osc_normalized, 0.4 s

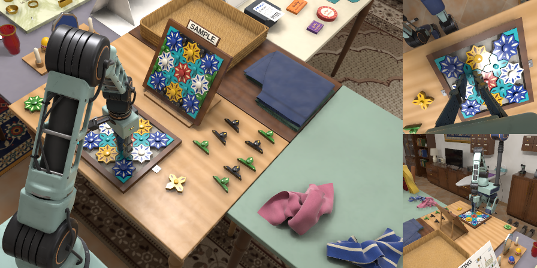R 411 196 51, 1 0 -100, 9 100 0, 20. Base. Camera -65 -393 1142, 50 33 -80, 65 -76 9

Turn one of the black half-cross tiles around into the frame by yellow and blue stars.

[0.223, -0.189, 0.197, -0.004, -0.050, -0.176, 0.60, 0.000, 0.000, 0.000]
